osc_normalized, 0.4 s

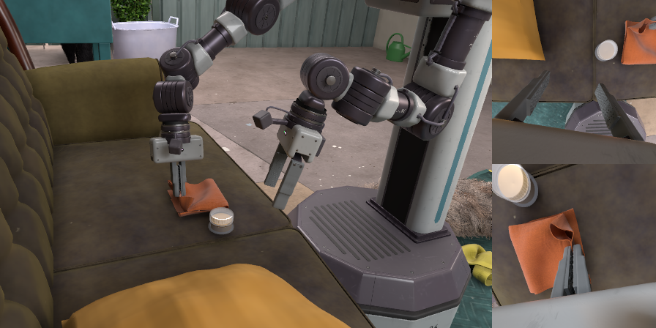R 580 -16 431, 2 30 -95, 100 0 2, 3. L 452 190 543, 30 -1 -96, -28 -96 -8, 83. Camera 781 780 926, -37 -82 -44, -92 38 7

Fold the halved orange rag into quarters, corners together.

[-0.023, 0.005, -0.010, -0.007, 0.021, -0.001, 1.00, 0.000, 0.001, 0.000, 0.000, 0.000, 0.000, -0.60]
